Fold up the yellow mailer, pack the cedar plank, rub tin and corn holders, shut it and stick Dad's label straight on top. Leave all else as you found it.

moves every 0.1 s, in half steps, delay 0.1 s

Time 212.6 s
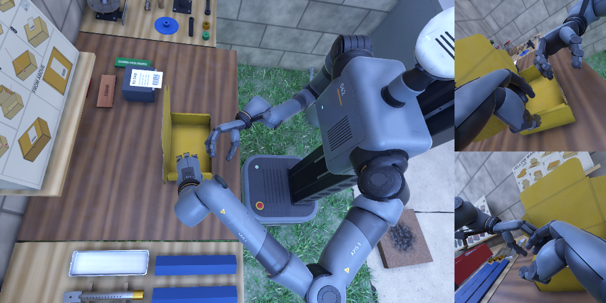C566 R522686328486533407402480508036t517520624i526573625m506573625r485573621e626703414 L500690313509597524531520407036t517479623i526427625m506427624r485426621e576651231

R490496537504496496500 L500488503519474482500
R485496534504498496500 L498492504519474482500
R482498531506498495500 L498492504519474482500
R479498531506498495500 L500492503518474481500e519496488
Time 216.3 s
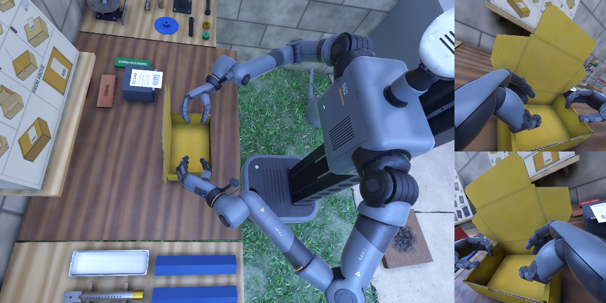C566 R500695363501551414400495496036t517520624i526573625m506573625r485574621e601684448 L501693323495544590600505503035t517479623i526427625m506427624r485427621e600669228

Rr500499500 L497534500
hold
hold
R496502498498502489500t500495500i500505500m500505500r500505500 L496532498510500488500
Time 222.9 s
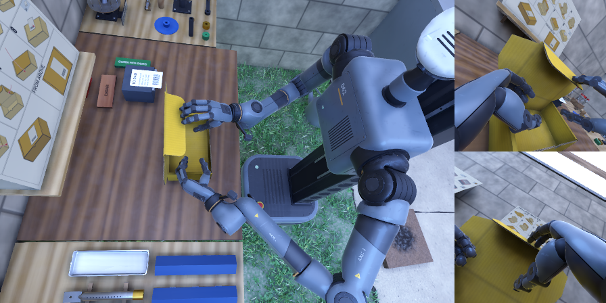C566 R498677348413543478458410490077t517499624i528592625m506592624r483595621e612702419 L501691322496521598600504504035t517479623i526427625m506427624r485427621e597663226

R542480515m500499500
R545486521m500501500 Lr500498500
R542492524m500503500
R524498516m500504500
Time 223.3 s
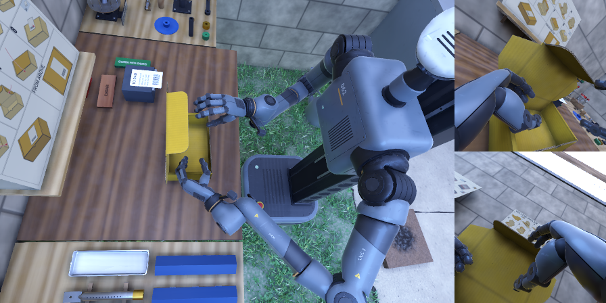C566 R510671352413544478458410490078t517499624i528594625m506592625r483595621e624701423 L501691322496521598600504504035t517479623i526427625m506427624r485427621e597663226

R505500506
hold
hold
R472516532502504484500t500497500i500503500m500503500r500503500 L500504500t500498500i500503500m500502500r500502500
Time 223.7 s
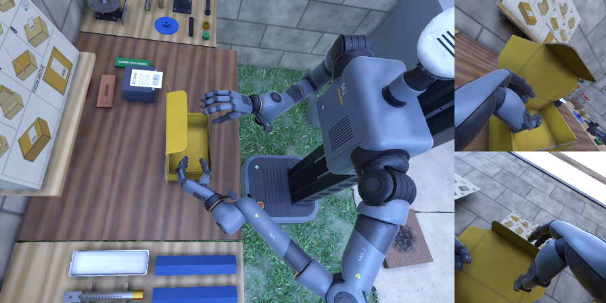C566 R512671354413544478458410490079t517499624i528594625m506595625r483595621e625701423 L501691322496521598600504504035t517479623i526427625m506427624r485427621e597663226

R447528564502508470500e465490536 L500486500t500496500i500505500m500504500r500505500
R444528578502508465500r500502500 L499472501i500505500m500504500
R452522583504510463500 L503460500503502497500t500496500i500505500m500504500r500505500
R461514587504510463500 L523460484500508500500t500497500i500505500m500504500r500505500
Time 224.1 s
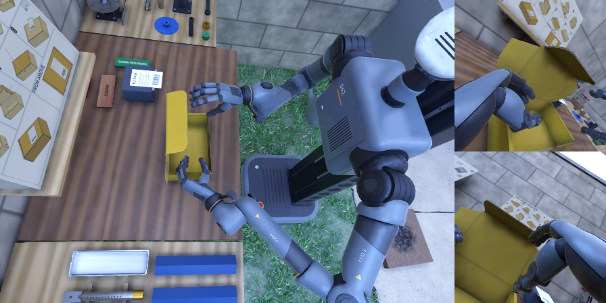C566 R502677368423562483439421491085t517496624i528597625m506598625r483598621e616696434 L501687322496521598600500504028t517476623i525432625m506431624r485431621e598661224

R465510588505510465500 L542466463498512504500t500497500i500505500m500504500r500505500
R466510592505510465500e461444570 L547470448498512504500t500497500i499505500m500504500r500505500
R469508592504510463500e464438567 L548470446498514504500t500497500i499505500m500504500r500505500
R472506593502510465500e469438557 L551468449498516504500t500497500i499506500m500504500r500505500
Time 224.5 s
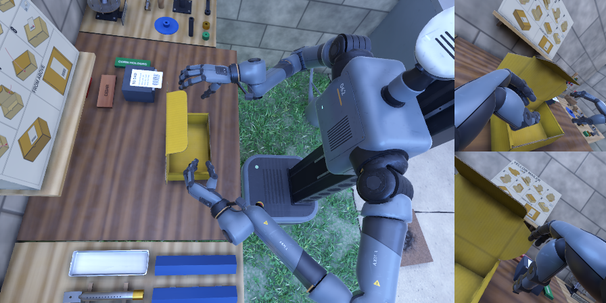C566 R495680388442581490420441494085t517496624i528597625m506598625r483597621e608684450 L509680313503522597600502496019t517472623i525437625m506435624r486437621e599634218

R475508593502510465500 L549472453498516504500t500496500i499506500m500504500r500505500
R475508590504510463500 L532484473t500496500i499506500m500504500r500506500
R473506586505510465500 L512496492t500496500i499506499m500504500r500506500
R472508581505510465500 Lt500496500i500505499m500504500r501506500
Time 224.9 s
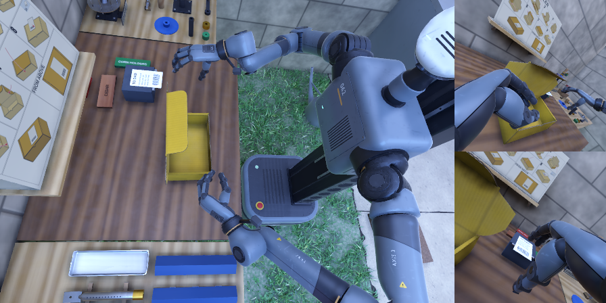C566 R490682409465594496406465500085t517496624i528597625m506598625r483597621e601672459 L518675305510523597599504489009t517468623i524444625m506440624r487443621e604625217

R472508576502510465500 Lt500496500m500505500
R473504567502510465500 L500500500t500496500i500502500m500505500
R474502557502510468500 Lt500496500m500505500
R485500534503506480500 Lt499496500m500504500
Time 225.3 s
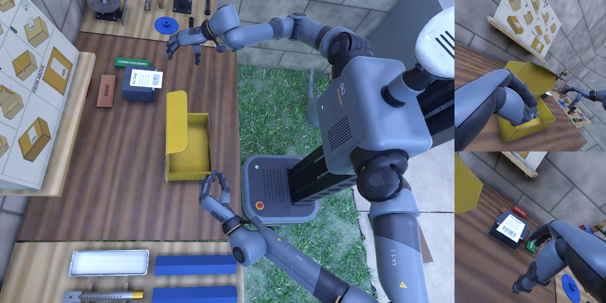C566 R485684425491600499401491507085t517496624i528597625m506598625r483597621e591663461 L518675305511523597599504488000t517464623i524448624m506446624r487448621e604625217

Lt499495500
Lt500497500m500499500
Lt501492497i500505498m500502499
Lt503480492i499512495m500506497
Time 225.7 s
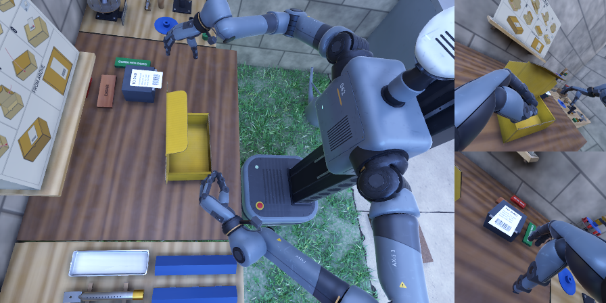C566 R484684428497600500400497509085t517496624i528597625m506598625r483597621e590662461 L518675305511523597599504488000t517460624i524448625m506448624r487448621e604625217

Lt503477490i499514494m500508497
R501500501 Lt502486495i499509497m500504499
R503498500 L500500500t501496499i500504499m500501500
R503498500 Lt501501500i500501500m500499500
